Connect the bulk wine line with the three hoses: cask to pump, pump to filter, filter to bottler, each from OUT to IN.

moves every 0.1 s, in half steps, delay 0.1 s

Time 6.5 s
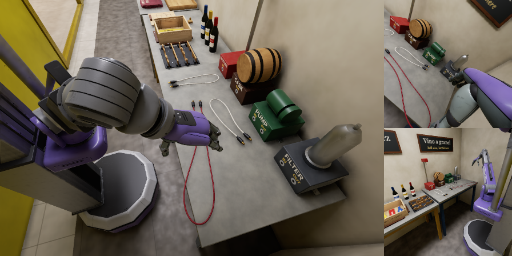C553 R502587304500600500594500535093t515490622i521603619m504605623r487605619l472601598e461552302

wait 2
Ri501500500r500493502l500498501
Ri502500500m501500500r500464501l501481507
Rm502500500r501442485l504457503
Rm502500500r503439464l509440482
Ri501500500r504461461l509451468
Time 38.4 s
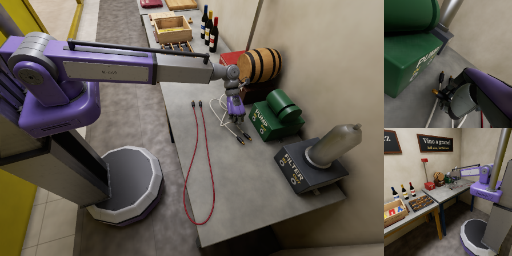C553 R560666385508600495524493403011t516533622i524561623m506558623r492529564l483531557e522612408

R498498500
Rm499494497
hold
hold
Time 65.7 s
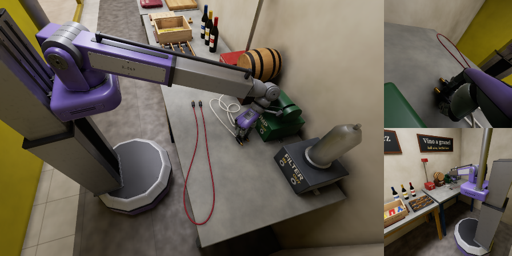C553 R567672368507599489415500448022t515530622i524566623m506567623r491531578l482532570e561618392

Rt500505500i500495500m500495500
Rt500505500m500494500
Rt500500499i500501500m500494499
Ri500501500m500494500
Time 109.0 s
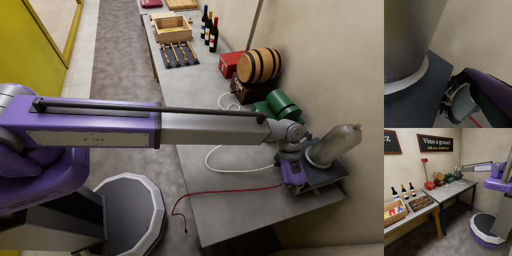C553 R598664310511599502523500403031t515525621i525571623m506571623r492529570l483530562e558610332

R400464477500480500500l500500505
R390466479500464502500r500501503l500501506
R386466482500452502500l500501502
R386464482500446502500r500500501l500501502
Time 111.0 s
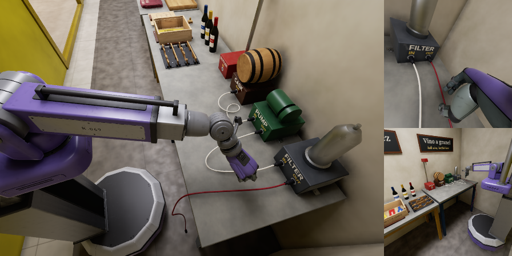C553 R549648316506600507574500433028t515526622i524569623m507570623r491531578l482532570e499595326

B513561501
B514565500
B514566500
B514566500
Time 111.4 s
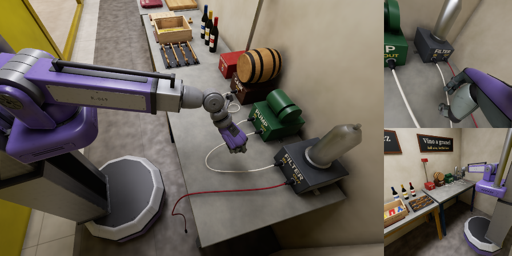C553 R546648343506600507574500433028t515526622i524569623m507570623r491531578l482532570e495595352

B514566501
B514562501
B513558500
B511551500
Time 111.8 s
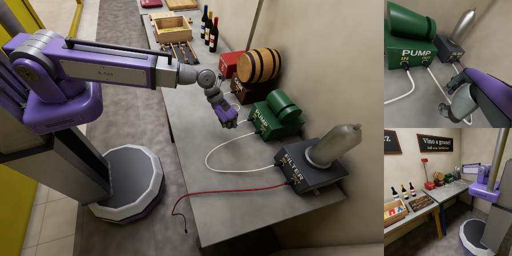C553 R542648372506600507574500433028t515526622i524569623m507570623r491531578l482532570e491595380

B509543500
B507533500
B505524500
B503513500
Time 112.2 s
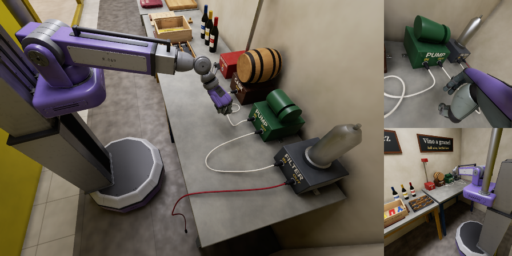C553 R539648389506600507574500433028t515526622i524569623m507570623r491531578l482532570e488595400

hold
hold
hold
hold
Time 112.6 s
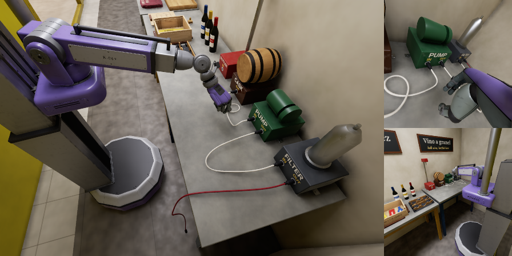C553 R539648391506600507574500433028t515526622i524569623m507570623r491531578l482532570e488595403

R494496484498496500500
R488496464498490502500
R479492434496484504500
R473490412494478506500
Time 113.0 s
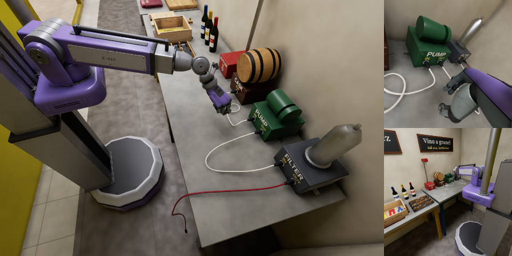C553 R537648386505600506577500436028t515526622i524569623m507570623r491531578l482532570e486595400

R467488394492472506500
R463488386490470504500
R461486384490470504500
R461486384490470504500
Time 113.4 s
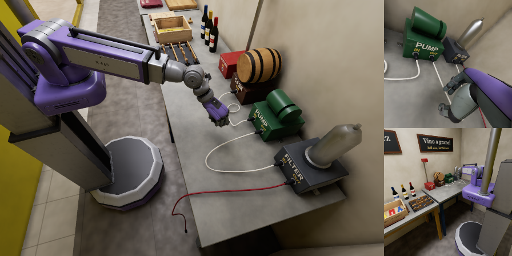C553 R531646366501600501588500452028t515526622i524569623m507570623r491531578l482532570e481593383

R461488384488468504500
R457490384486466504500
R451492389486466504500
R447494391484466504500
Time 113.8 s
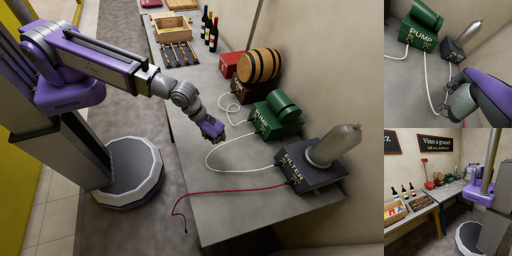C553 R523644343498600494596500472028t515526622i524569623m507570623r491531578l482532570e474591363

R441498395482464504500
R435502399480462502500
R429504401480462502500
R425506405478462500500
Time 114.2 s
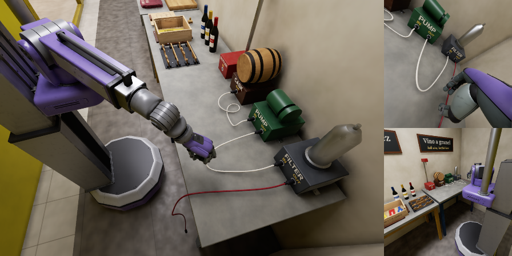C553 R511644321500598482600499497028t515526622i524569623m507570623r491531578l482532570e464591344

R419510409476460498500
R415514413476460496500
R409516417474460496500
R407518421474460494500
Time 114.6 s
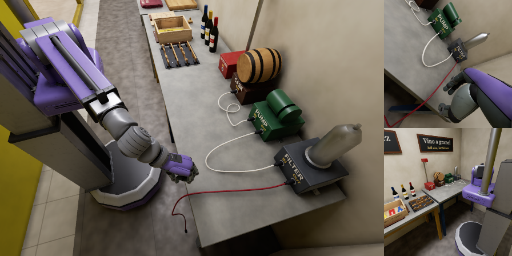C553 R495646303509594468597499523028t515526622i524569623m507570623r491531578l482532570e450594329

R403522423474458492500
R405526427474458490500
R405536429474456486500
R409550431474456484500
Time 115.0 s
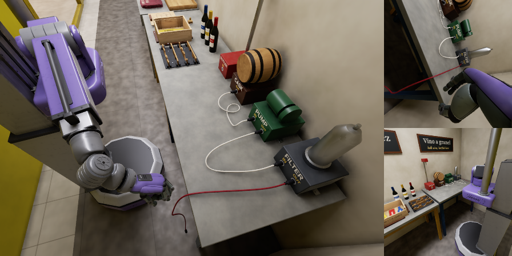C553 R477650287526586457587499550028t515526622i524569623m507570623r491531578l482532570e432599316

R417568437474456482500
R425584447474458480500
R440600459478460478500
R452610469480462480500
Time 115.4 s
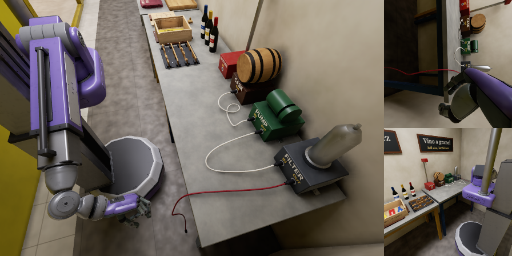C553 R461664275550573454568499573028t515526622i524569623m507570623r491531578l482532570e414614301

R474590480488472486500
R490548492
hold
hold
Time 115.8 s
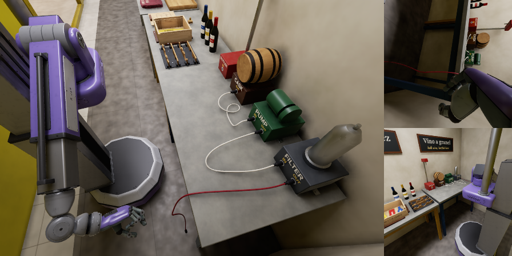C553 R457679272563565458556499583028t515526622i524569623m507570623r491531578l482532570e407633291

hold
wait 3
R502498502
hold
R502498502
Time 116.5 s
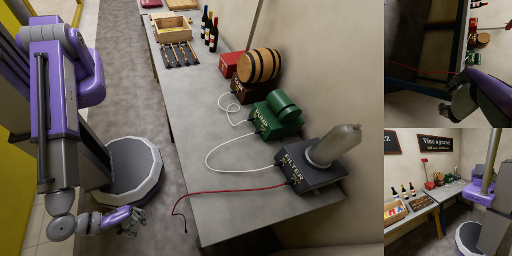C553 R457678272563566458556499583028t515526622i524569623m507570623r491531578l482532570e407633291

hold
R502500502
hold
R502500502502502500500t500497500i500503500m500503500
R502502502510504500500t500493500i500507500m500506500
R504508502522508502500t500490500i500510500m500509500
R506516502536514506500t500492500i500508500m500508500
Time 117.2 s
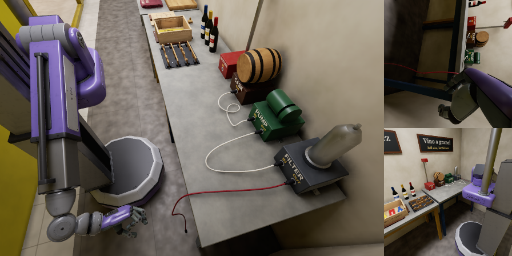C553 R457679272562568460558496582037t515522622i524574623m507574623r491531578l482532570e407633291

R510522502546520508500
R510524502554524507500
R510526502556524507500
R510528502558524507500
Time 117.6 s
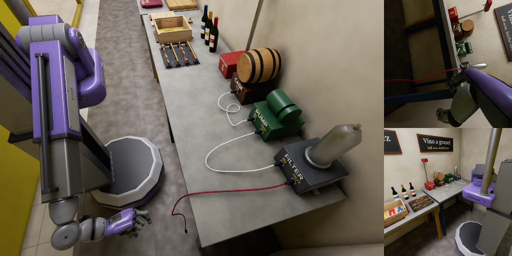C553 R459684273554581476569474568049t515516622i524580623m507580623r491531578l482532570e409637286

R510528502558524507500
R508528502558526507500
R508528502558526507500
R508530502558524507500
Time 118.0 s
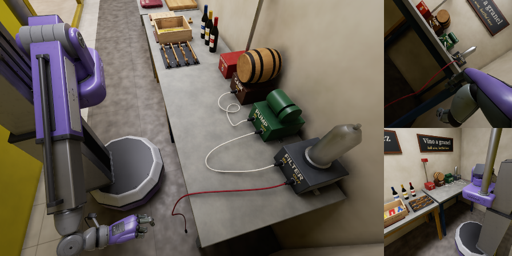C553 R460690274548588502580456541049t515516622i524580623m507580623r491531578l482532570e410645281

R508530500556524507500
R508530500556524507500
R508532502558526507500
R508532502558526507500
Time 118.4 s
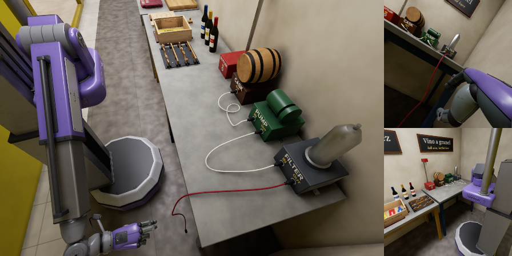C553 R462696275546584528587450508049t515516622i524580623m507580623r491531578l482532570e411655276

R508532504558524507500
R508532504556524507500
R508532502556524507500
R506534502558526507500
